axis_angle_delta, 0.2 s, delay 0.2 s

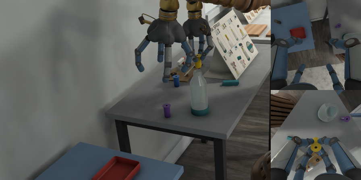R 543 -33 221, 0 -1 -100, 83 -56 0, 24, tips 0 -22 178, 22 0 179, 0 22 179, -22 0 179. L 733 338 336, 17 -12 -98, -1 -99 12, 128, tips 0 74 179, 74 0 179, 0 -74 179, -73 0 179. Base. Camera 832 1551 809, 1 -91 -41, -99 5 -13

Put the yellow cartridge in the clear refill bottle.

right position: 1.3 6.1 4.8; rotation: 0.00 0.00 -1.00 17.1; gripper: 0.9; thumb: 0.0 0.4 -0.2; index: -0.9 0.2 -0.4; middle: 0.0 -0.9 -0.4; ring: 0.9 0.0 -0.4
left position: 0.0 0.0 0.0; gripper: 12.8; thumb: 0.0 -0.1 0.0; index: 0.1 0.0 0.0; middle: 0.0 -0.1 0.0; ring: -0.1 0.0 0.0
base: 0.0 0.0 0.0
